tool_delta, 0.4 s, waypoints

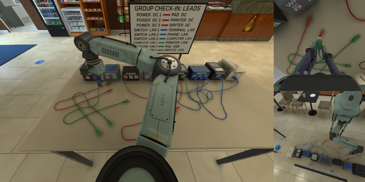R -217 403 454, 2 100 2, 88 -1 -48, 15. Base. Head 0 46. Camera 1294, 0 72 70, 100 0 0

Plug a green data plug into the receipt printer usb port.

R492399527503501443485 B500500500 E501500
